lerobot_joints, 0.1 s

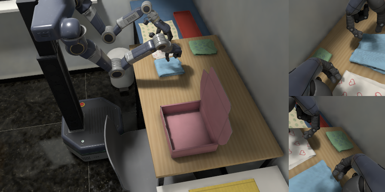R joints -10 40 13 83 14 -89 -27, 598 -121 956, 2 7 -100, 88 48 5, 36, tips 15 21 124, 23 73 126, 6 72 125, -10 40 66, -21 39 60. L joints -21 39 16 83 7 -85 -21, 588 55 948, 2 -7 -100, -88 48 -5, 37, tips 15 -21 125, 23 -73 125, 7 -72 125, -10 -40 66, -21 -39 60. Torso joints 602. Base. Camera 257 -1221 1996, 10 62 -78, 99 -17 -1
{"right_j1.pos": -9.7, "right_j2.pos": 40.5, "right_j3.pos": 13.2, "right_j4.pos": 82.9, "right_j5.pos": 13.5, "right_j6.pos": -88.8, "right_j7.pos": -26.9, "right_grip.pos": 38, "right_thumb_x.pos": 15.2, "right_thumb_y.pos": 21.2, "right_thumb_z.pos": 124.2, "right_index_x.pos": 23.3, "right_index_y.pos": 72.6, "right_index_z.pos": 125.7, "right_middle_x.pos": 5.9, "right_middle_y.pos": 72.3, "right_middle_z.pos": 124.9, "right_ring_x.pos": -9.7, "right_ring_y.pos": 40.2, "right_ring_z.pos": 66.4, "right_little_x.pos": -21.0, "right_little_y.pos": 38.9, "right_little_z.pos": 59.8, "left_j1.pos": -20.6, "left_j2.pos": 39.3, "left_j3.pos": 15.8, "left_j4.pos": 83.4, "left_j5.pos": 7.5, "left_j6.pos": -85.4, "left_j7.pos": -20.8, "left_grip.pos": 38, "left_thumb_x.pos": 15.1, "left_thumb_y.pos": -20.8, "left_thumb_z.pos": 124.6, "left_index_x.pos": 23.5, "left_index_y.pos": -72.7, "left_index_z.pos": 125.4, "left_middle_x.pos": 6.6, "left_middle_y.pos": -72.3, "left_middle_z.pos": 125.1, "left_ring_x.pos": -9.7, "left_ring_y.pos": -40.2, "left_ring_z.pos": 65.8, "left_little_x.pos": -21.4, "left_little_y.pos": -38.7, "left_little_z.pos": 59.6, "t1.pos": 601.8, "forward.pos": 0.0, "left.pos": 0.0, "turn_left.pos": 0.0}

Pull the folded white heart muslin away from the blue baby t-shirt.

{"right_j1.pos": -11.2, "right_j2.pos": 40.1, "right_j3.pos": 13.3, "right_j4.pos": 84.5, "right_j5.pos": 12.0, "right_j6.pos": -90.1, "right_j7.pos": -29.1, "right_grip.pos": 38, "right_thumb_x.pos": 15.2, "right_thumb_y.pos": 20.4, "right_thumb_z.pos": 124.3, "right_index_x.pos": 23.3, "right_index_y.pos": 72.5, "right_index_z.pos": 125.7, "right_middle_x.pos": 5.9, "right_middle_y.pos": 73.1, "right_middle_z.pos": 125.1, "right_ring_x.pos": -9.7, "right_ring_y.pos": 40.2, "right_ring_z.pos": 66.4, "right_little_x.pos": -20.7, "right_little_y.pos": 38.9, "right_little_z.pos": 60.0, "left_j1.pos": -19.1, "left_j2.pos": 38.3, "left_j3.pos": 15.1, "left_j4.pos": 85.7, "left_j5.pos": 8.0, "left_j6.pos": -87.7, "left_j7.pos": -24.8, "left_grip.pos": 38, "left_thumb_x.pos": 15.1, "left_thumb_y.pos": -20.2, "left_thumb_z.pos": 124.2, "left_index_x.pos": 23.3, "left_index_y.pos": -73.4, "left_index_z.pos": 125.4, "left_middle_x.pos": 6.6, "left_middle_y.pos": -73.1, "left_middle_z.pos": 125.1, "left_ring_x.pos": -9.9, "left_ring_y.pos": -40.8, "left_ring_z.pos": 64.9, "left_little_x.pos": -21.2, "left_little_y.pos": -38.7, "left_little_z.pos": 59.7, "t1.pos": 601.5, "forward.pos": -0.1, "left.pos": 0.0, "turn_left.pos": 0.0}
